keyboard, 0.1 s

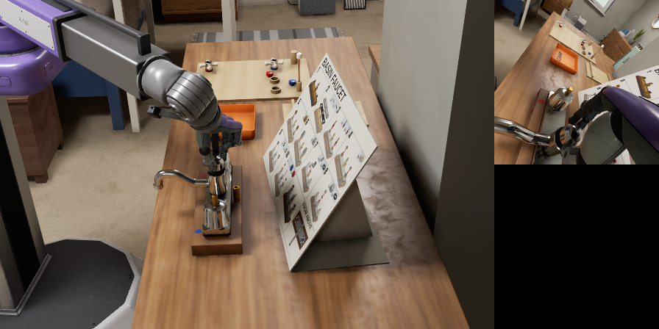R -92 691 1130, 0 100 0, 37 0 93, 29, tips 15 23 122, 24 68 123, 7 68 123, -8 31 78, -18 33 70. Camera 824, -2 53 85, 100 4 0

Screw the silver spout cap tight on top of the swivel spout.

> e6 x18 thumb 1 11 -5 index -1 -6 -2 middle 0 -6 -3 ring 0 -1 -3 little 0 -1 -2
